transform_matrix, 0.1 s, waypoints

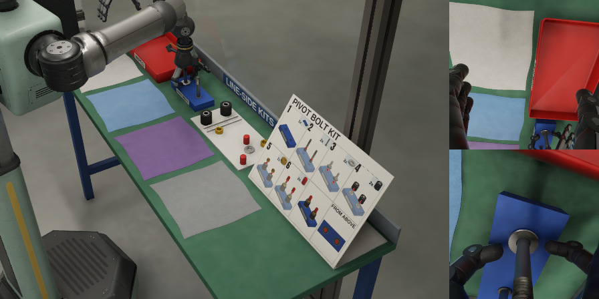R 642 -26 33, 0 0 -100, 99 16 0, 46, tips 0 -33 129, 23 98 133, 0 31 131, -23 103 129. L 597 303 220, -1 0 -100, 98 -20 -1, 126, tips 0 76 145, 23 -74 147, 0 -74 147, -23 -74 147. Base. Camera -494 -1448 1224, 52 56 -64, 73 -68 0
right matrix: -0.162 0.987 0.003 0.642 0.987 0.162 0.004 -0.026 0.004 0.004 -1.000 0.033; gripper: 0.046; thumb: 0.000 -0.033 0.129; index: 0.023 0.098 0.133; middle: 0.000 0.031 0.131; ring: -0.023 0.103 0.129
left matrix: 0.202 0.979 -0.007 0.597 0.979 -0.202 -0.003 0.303 -0.004 -0.006 -1.000 0.220; gripper: 0.126; thumb: 0.000 0.076 0.145; index: 0.023 -0.074 0.147; middle: 0.000 -0.074 0.147; ring: -0.023 -0.074 0.147
base: 0.000 0.000 0.000

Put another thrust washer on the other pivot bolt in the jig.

right matrix: -0.162 0.987 -0.001 0.641 0.987 0.162 0.000 -0.026 0.000 -0.001 -1.000 0.048; thumb: 0.000 -0.034 0.129; index: 0.023 0.103 0.129; ring: -0.023 0.102 0.130
left matrix: 0.202 0.979 -0.007 0.597 0.979 -0.202 -0.001 0.303 -0.003 -0.006 -1.000 0.220
